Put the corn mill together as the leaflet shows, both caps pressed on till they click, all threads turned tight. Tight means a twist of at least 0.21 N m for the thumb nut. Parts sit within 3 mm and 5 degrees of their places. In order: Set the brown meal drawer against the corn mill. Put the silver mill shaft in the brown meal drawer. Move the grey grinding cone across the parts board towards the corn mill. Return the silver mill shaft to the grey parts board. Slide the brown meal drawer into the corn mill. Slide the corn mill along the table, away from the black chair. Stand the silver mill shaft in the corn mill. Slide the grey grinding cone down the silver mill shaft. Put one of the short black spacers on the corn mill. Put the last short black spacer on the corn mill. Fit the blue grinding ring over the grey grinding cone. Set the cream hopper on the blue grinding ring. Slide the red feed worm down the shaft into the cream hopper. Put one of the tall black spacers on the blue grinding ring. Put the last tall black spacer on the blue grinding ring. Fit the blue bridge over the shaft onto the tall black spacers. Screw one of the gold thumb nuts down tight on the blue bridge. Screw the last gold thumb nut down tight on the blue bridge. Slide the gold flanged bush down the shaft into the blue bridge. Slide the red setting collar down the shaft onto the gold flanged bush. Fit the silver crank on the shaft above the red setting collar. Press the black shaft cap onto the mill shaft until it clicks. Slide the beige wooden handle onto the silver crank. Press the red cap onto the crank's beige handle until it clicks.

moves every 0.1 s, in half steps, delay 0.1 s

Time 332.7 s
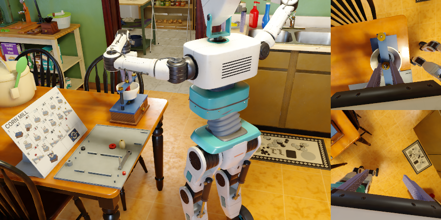C529 R595632710500600500586500551128e655580669 L438686671499600500596501472029e435627596

hold
L500508500
L500514500
L500518500
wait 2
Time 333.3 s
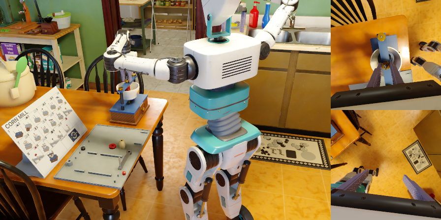C529 R595632710500600500586500551128e655580669 L438686671499600501596501472029e435627596

L501500498
L501480498
L500458500
L500446500
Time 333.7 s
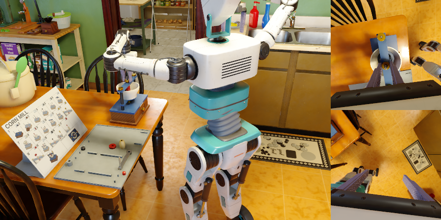C529 R595633711500600500586500551128e655581669 L438685671500600500596501472029e435627596

L500446500
L500448500
L500448500e506474507
L502450501e507472505
